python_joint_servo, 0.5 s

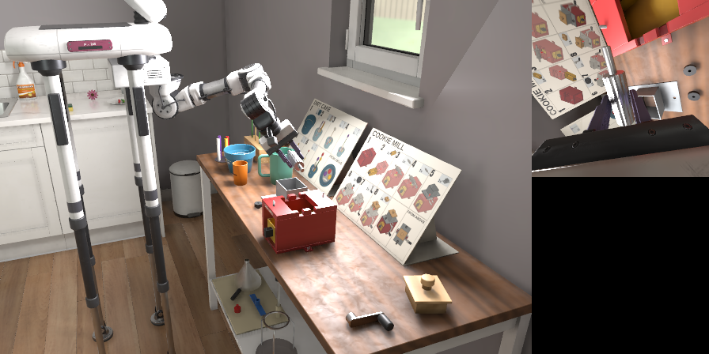R joints 29 109 95 87 104 97 -13, 527 -554 209, 57 -7 -82, -80 16 -57, 33. Torso joints 674. Base. Camera -55 -1776 716, 34 86 -39, 93 -37 -1
arm.servo_j([0.512, 1.896, 1.664, 1.522, 1.822, 1.691, -0.236])
arm.gripper.move(0.033)
torso.move(0.674)
base.move(0.000, 0.000, 0.000)

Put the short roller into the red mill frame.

arm.servo_j([0.909, 1.792, 1.818, 0.979, 1.901, 1.660, -0.233])
arm.gripper.move(0.000)
